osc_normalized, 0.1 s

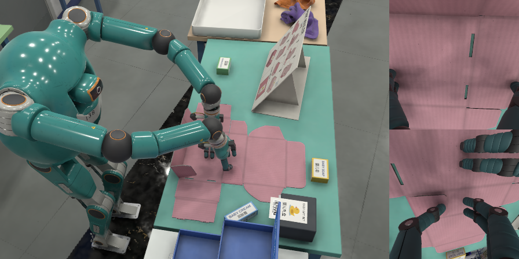R 652 -54 34, 24 22 -95, -6 98 21, 32, tips 0 -24 145, 12 24 147, -12 25 146. L 568 71 -3, 1 -1 -100, -1 100 -1, 126, tips 0 102 125, 12 -102 129, -12 -102 129. Base. Camera 750 -878 1139, -17 64 -75, 98 19 -6

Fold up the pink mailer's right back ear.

[0.000, 0.000, 0.000, 0.000, 0.000, 0.000, 0.48, 0.000, 0.000, 0.000, 0.000, 0.000, 0.000, 0.000, 0.000, 0.000, 0.000, 0.000, 0.000, 0.000, 0.000, 0.000, -1.00, 0.000, -0.001, 0.006, 0.000, -0.006, -0.002, 0.000, 0.000, 0.000, 0.000, 0.000, 0.000]
